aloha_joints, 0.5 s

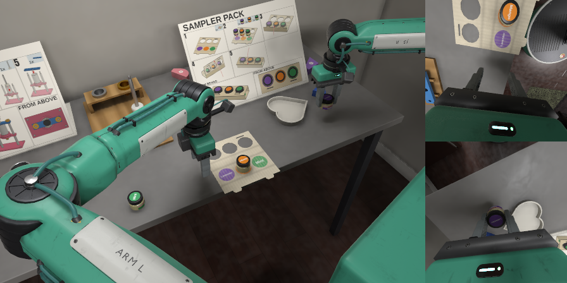R joints 102 73 -105 112 -89 85 -114, 506 -417 82, 0 0 -100, 46 89 0, 38. L joints 99 20 -104 95 97 -79 148, 574 21 82, 1 0 -100, -96 28 -1, 58. Torso joints 523. Camera 109 334 716, 56 -43 -71, -65 -76 -5
[1.735, 0.344, -1.808, 1.666, 1.700, -1.373, 2.575, 0.53, 1.776, 1.282, -1.840, 1.960, -1.547, 1.484, -1.995, 0.34, 0.523]

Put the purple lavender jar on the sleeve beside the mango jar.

[1.741, 0.560, -1.829, 1.657, 1.694, -1.392, 2.351, 0.53, 1.756, 1.021, -1.833, 2.002, -1.523, 1.434, -1.488, 0.00, 0.522]
